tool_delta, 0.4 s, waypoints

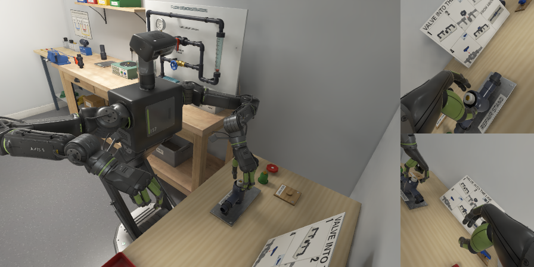R -112 492 441, 33 94 -9, 90 -34 -26, 30, tips 15 24 124, 24 69 125, 7 70 125, -10 40 66, -21 39 60. L 186 601 659, 0 100 0, -48 0 88, 48, tips 15 -16 125, 24 -78 126, 6 -78 126, -10 -41 64, -22 -40 57. Base. Camera 713, 3 51 86, 100 -5 0

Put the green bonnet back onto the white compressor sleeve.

R500500500500500500499t500500500i500500500r500500500l500500499 L458510469500500500499t500500500i500500500m500500500r500501502l500500502 B500500500
